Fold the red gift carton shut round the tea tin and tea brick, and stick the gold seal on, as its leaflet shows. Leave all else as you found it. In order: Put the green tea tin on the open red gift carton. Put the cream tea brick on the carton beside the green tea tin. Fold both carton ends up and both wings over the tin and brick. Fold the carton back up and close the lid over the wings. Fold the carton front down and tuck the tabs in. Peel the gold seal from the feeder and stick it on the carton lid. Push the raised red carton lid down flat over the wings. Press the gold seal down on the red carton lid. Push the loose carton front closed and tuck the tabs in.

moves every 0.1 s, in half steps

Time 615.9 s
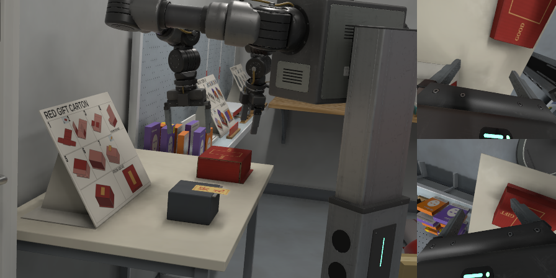C511 R544595774493597523526524407103e573486795 L495592712513599500597487477110e448504669

hold
R500500500
hold
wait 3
L503498499
hold
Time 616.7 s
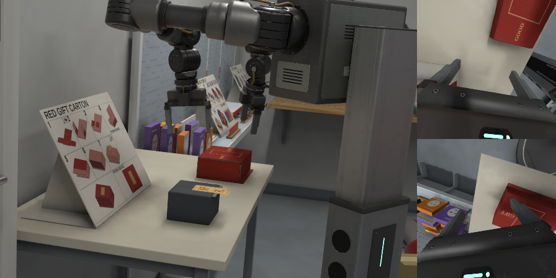C511 R544595775493597523526524407103e573486795 L495592712513599500597487477110e448504669

L501498498
hold
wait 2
B499500502
B496500508
B492500517
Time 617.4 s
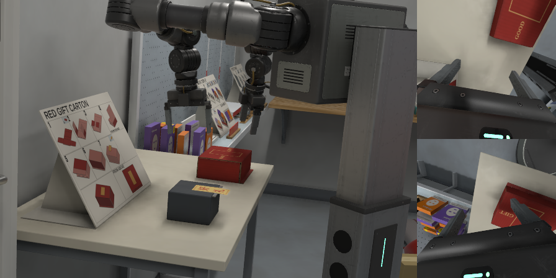C511 R543595773493597523528524407103e573486795 L495592710513599500597487479110e449504667

B488500527
B484499536
R500498496 L501500494 B480499544
B477499551
R499498497 B474499557
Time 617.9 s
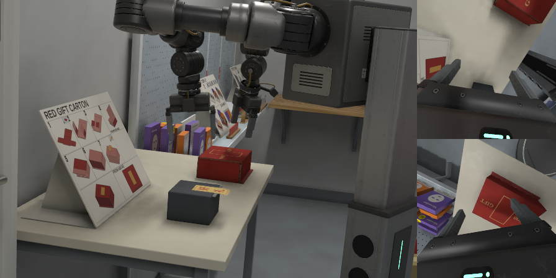C511 R536595755490597522542524412103e563486783 L498592685513599502599487494110e458504639

R501498498500498500500 L503498499502498501500 B471498564
B467498570
R502498497 L502498497 B465498574
B464497577
L504498498 B464497580
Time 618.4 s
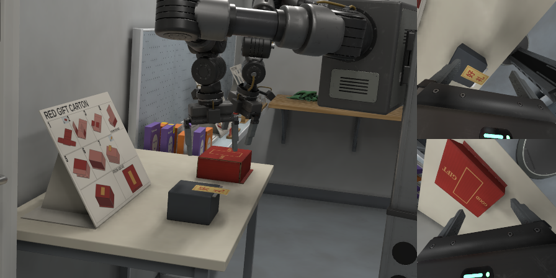C511 R531595721484597518565524428103e550486756 L514592643511599506597487523110e487504589

B463497580
B462497580
B463497580
B463497580
B465497576
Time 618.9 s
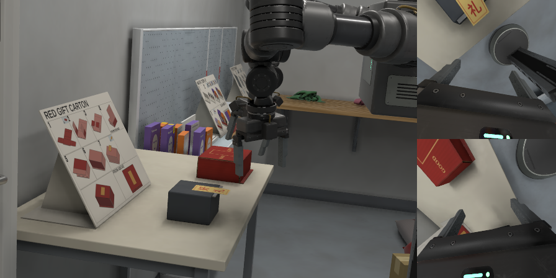C511 R536595684479597512584524451103e544486723 L544592605509599510585487550110e534504545

B465497573
B468498568
B471498562
B473498558
B476498551
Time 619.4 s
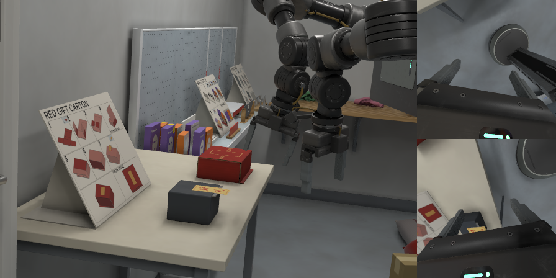C511 R549595657477597507593524473103e547486695 L575592582506599511571488570110e583504521

L499500502 B481499542
R498502503 B484499534
B488499526
B492499518
B497499510
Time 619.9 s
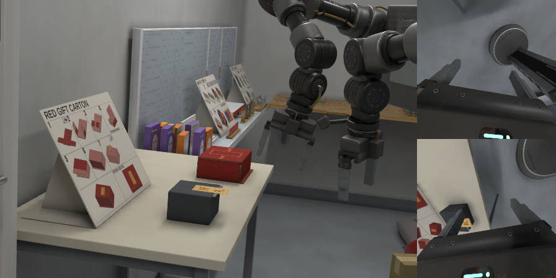C511 R556595647476597504595524482103e551486683 L590592575505599512563488576110e607504514

R499500502 L497500501
hold
hold
L499500502500502500500
hold
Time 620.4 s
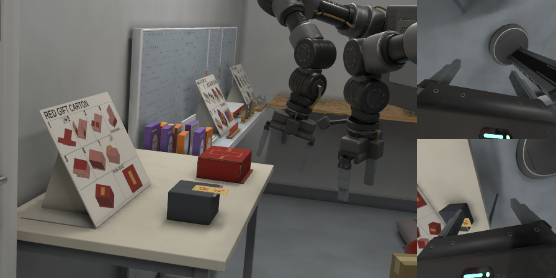C511 R556595647476597504595524482103e550486683 L590592575505599512564487576110e607504514

hold
hold
L500500500
hold
hold
